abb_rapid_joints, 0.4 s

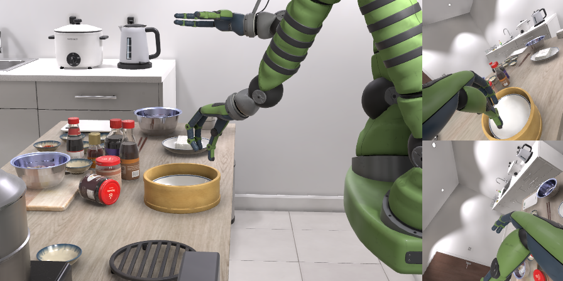R joints -10 -9 3 141 31 -49 57, 583 -243 464, 90 43 9, 44 -89 -14, 118, tips 15 -28 141, 23 110 144, 6 110 144. L joints -47 29 -16 131 9 -27 -16, 529 -79 149, 29 -20 -94, -78 52 -35, 30, tips 15 -18 147, 23 -63 144, 6 -64 143. Torso joints 420. Camera 443 1366 561, 5 -96 -26, -100 -5 0
T_ROB_R: MoveAbsJ [-9.8,-9.4,2.5,140.6,31.0,-48.7,57.3], vmax, fine, tool0;
T_ROB_R: g_MoveTo 118.1;
T_ROB_R: Set_thumb [15.1,-27.7,140.8];
T_ROB_R: Set_index [23.2,110.2,143.8];
T_ROB_R: Set_middle [6.2,110.4,143.8];
T_ROB_L: MoveAbsJ [-47.5,29.3,-16.4,131.3,8.7,-26.9,-15.7], vmax, fine, tool0;
T_ROB_L: g_MoveTo 30.1;
T_ROB_L: Set_thumb [14.7,-18.3,146.5];
T_ROB_L: Set_index [22.7,-63.3,143.7];
T_ROB_L: Set_middle [6.3,-63.6,143.4];
Set_torso [419.7];

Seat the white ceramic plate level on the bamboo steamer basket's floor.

T_ROB_R: MoveAbsJ [-9.8,-9.4,2.5,140.6,31.1,-48.7,57.3], vmax, fine, tool0;
T_ROB_L: MoveAbsJ [-53.8,21.4,-20.8,131.4,14.4,-20.0,-21.0], vmax, fine, tool0;
T_ROB_L: g_MoveTo 30.4;
T_ROB_L: Set_thumb [14.4,-18.6,145.7];
T_ROB_L: Set_index [22.7,-63.4,143.7];
T_ROB_L: Set_middle [6.3,-63.7,143.4];
